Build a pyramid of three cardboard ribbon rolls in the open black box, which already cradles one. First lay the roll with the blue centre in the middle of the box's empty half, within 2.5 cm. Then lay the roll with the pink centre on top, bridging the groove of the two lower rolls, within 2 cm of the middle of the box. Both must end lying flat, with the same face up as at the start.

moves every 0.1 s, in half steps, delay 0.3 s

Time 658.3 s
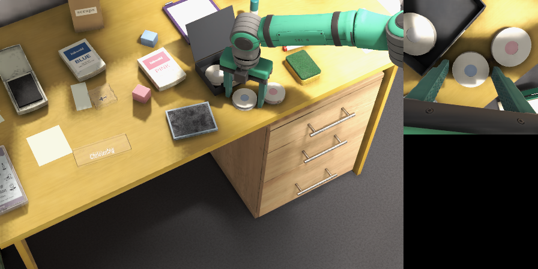C554 R526860543503600507591500460082e608757502

hold
hold
hold
hold
hold
R500486500
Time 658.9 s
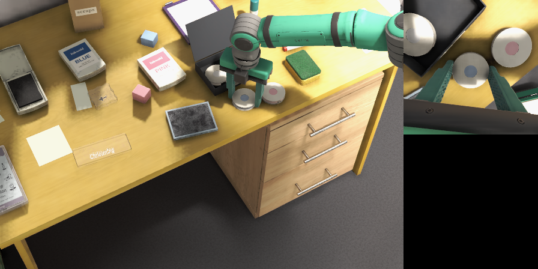C554 R526861543503600507591500460066e608757502

R500470500
R500452507
R499442516
R496448540500506500500
R493466567498512499500
R491488584498514499500
R491506589500514500500
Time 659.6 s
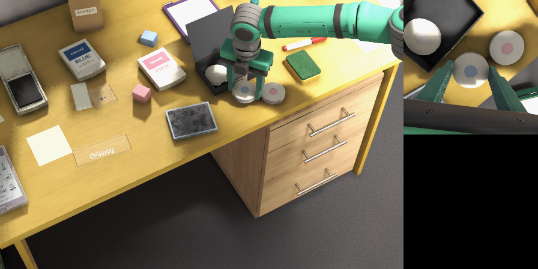C554 R526851544503600507591500460066e609752503

R492514583502512501500
R492512571502510501500
R494510553503506499500
R495506534503504499500
R498504518
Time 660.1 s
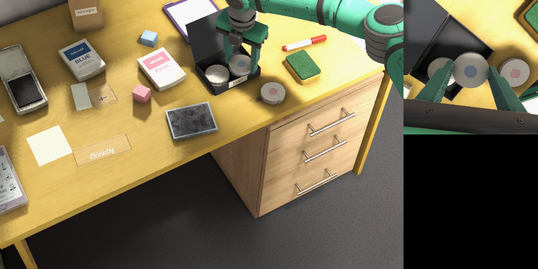C554 R523849565503600505586500449066e593753501

hold
hold
hold
R500510500
R500520500500502500500
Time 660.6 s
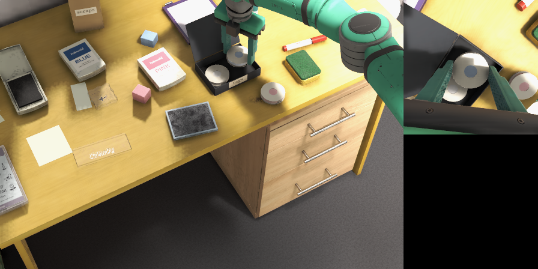C554 R522850573504600506584500446066e582756498

R500528500
R500528500
R500528500
R500526500
R500520500
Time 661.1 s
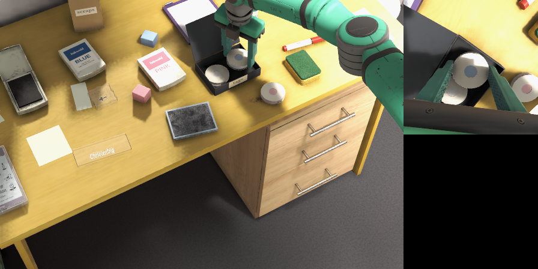C554 R523854573504600506584500445066e581758497

R500512500500500500508
hold
hold
hold
hold
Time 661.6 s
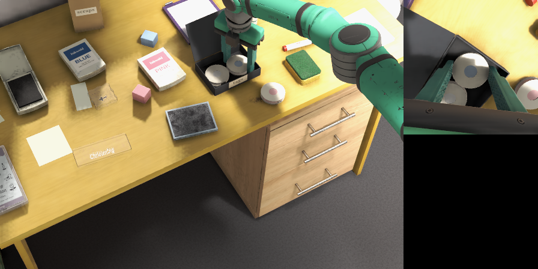C554 R523859573504600506584500445066e578762496

hold
R500486500
R500468500
R503446499
R505434496500500500518
R514442485499506502500
R526460471497516501500
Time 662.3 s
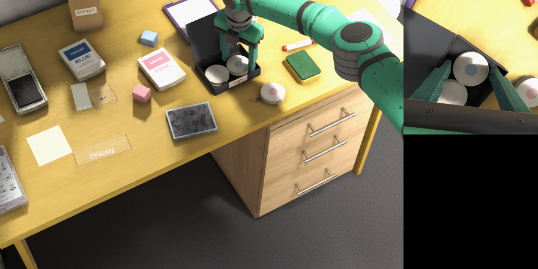C554 R523858573504600506584500445074e579760497

R542480456496526502500
R551494442495532504500e608494512
R560502436495534504500
R555504436495534504500
R550508444494534506500
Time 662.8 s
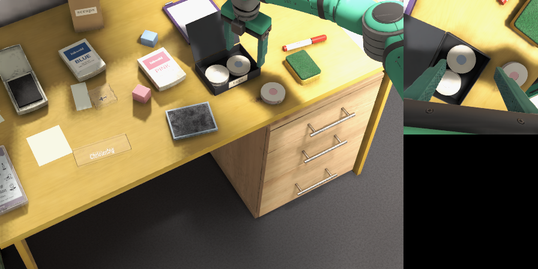C554 R528844567504600505578500437092e597751502

R541514455494534506500
R531532463496522502500
R527546470497510501500
R516546482
R507534493
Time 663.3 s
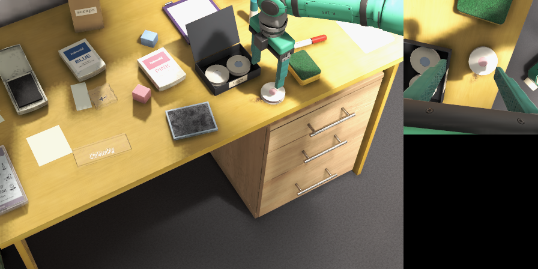C554 R542846552500600501554501416092e622751502

R501518498
hold
R500502500
hold
R500502500
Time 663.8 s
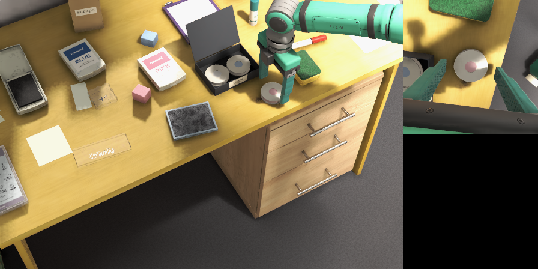C554 R545855548500600500550500414092e626756501

R500512500
R499522502
R499524502
R500516500
R500508500
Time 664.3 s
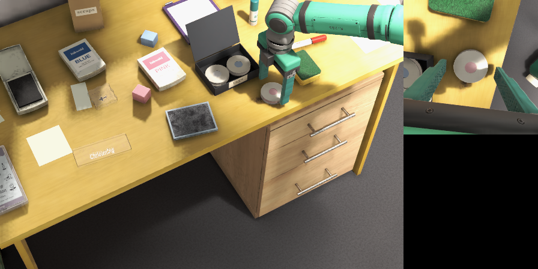C554 R545856548500600500550500414092e625757501

hold
hold
R498500499500500500471
hold
hold
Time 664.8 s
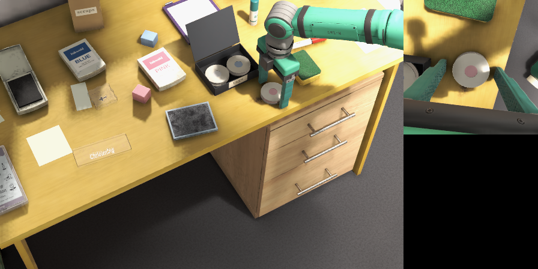C554 R545861548500600500550500414092e624759500

hold
hold
R500500500500500500496
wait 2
R500484500
R499466502
R491446506
R481436514
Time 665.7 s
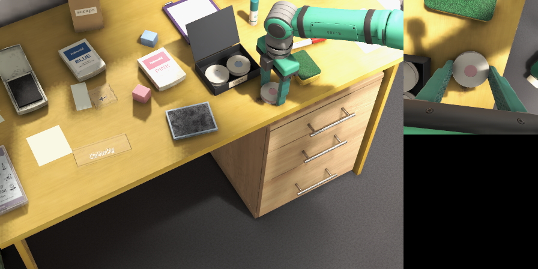C554 R545861548500600500550500414066e624759500

R456450529
R430474546
R416498553
R413508558
R419514555
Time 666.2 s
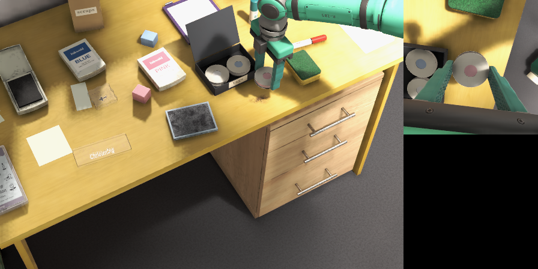C554 R538848552500600500550500414066e620752502

R431512548
R450508534
R467506522
R484504514
hold
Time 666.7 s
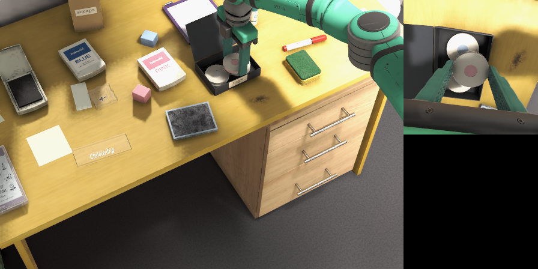C554 R519849565500600499550499414066e586756499

hold
hold
R502508501
R502518501
R500524500
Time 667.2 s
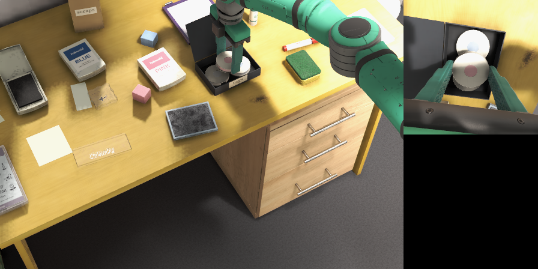C554 R515850568500600500550500414066e577757496

R500524500
R502518501
R499512502500500500510
R499504502500500500508
hold
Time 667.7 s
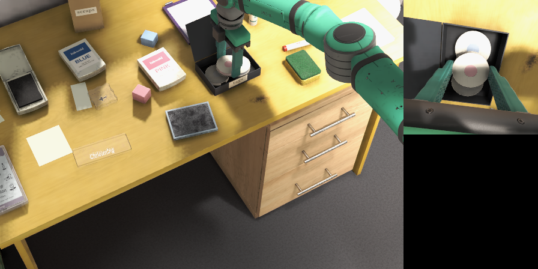C554 R515855568500600500550500414066e574760495

hold
hold
hold
R500486500
R501468498
R502446497
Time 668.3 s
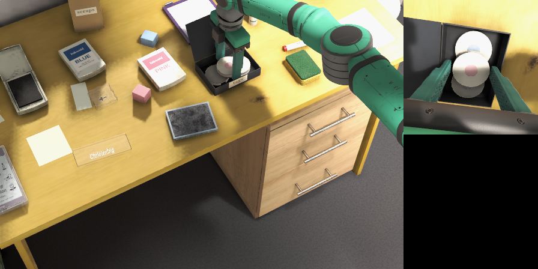C554 R515856568500600500550500414074e573761494

R505434492500500500518
R516432472
R529436452
R537440436
R540446426
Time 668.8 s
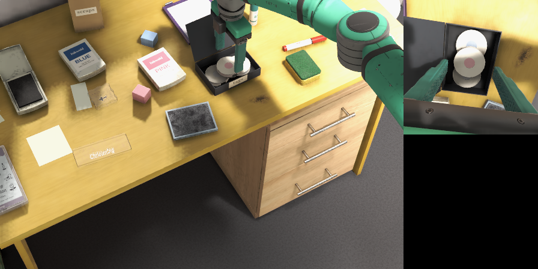C554 R516844566500600501550500414092e580754498

R539454428
R534460439
R525470454e548488500
R516480468
R506492483
